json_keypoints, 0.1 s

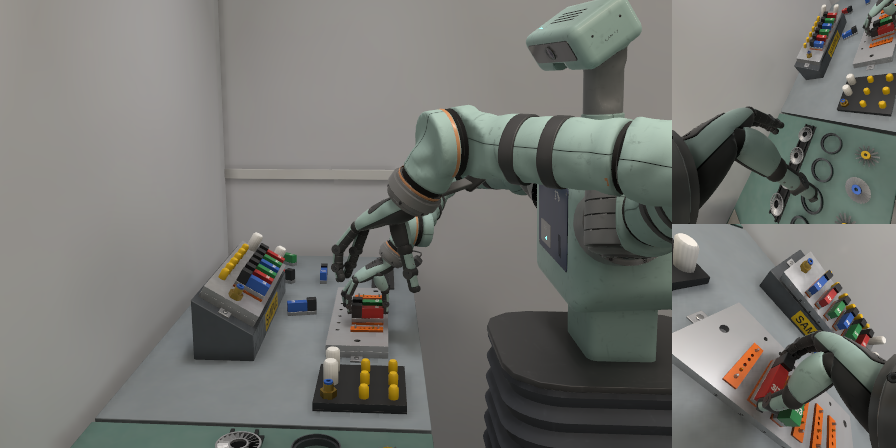R 398 -238 60, 1 0 -100, 100 -2 1, 62, tips 12 1 105, 17 75 105, 3 76 105. L 371 296 299, 0 0 -100, -88 48 0, 81, tips 13 10 103, 18 -89 104, 3 -90 105. Base. Camera 366 1084 549, 7 -97 -22, -100 -7 0
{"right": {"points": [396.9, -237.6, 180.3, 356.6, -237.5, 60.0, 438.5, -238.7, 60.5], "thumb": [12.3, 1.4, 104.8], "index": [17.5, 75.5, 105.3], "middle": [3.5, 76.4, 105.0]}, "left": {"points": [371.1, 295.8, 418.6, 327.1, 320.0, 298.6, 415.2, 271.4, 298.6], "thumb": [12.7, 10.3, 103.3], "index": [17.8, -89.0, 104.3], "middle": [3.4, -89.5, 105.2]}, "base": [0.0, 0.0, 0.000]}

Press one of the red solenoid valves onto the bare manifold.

{"right": {"points": [396.7, -237.2, 183.0, 356.8, -237.2, 62.7, 438.6, -238.4, 63.4], "thumb": [12.3, 0.3, 104.7], "index": [17.4, 76.5, 105.3], "middle": [3.5, 77.5, 105.0]}, "left": {"points": [370.8, 296.2, 418.3, 326.8, 320.4, 298.3, 415.0, 271.8, 298.4]}, "base": [0.1, 0.1, 0.000]}
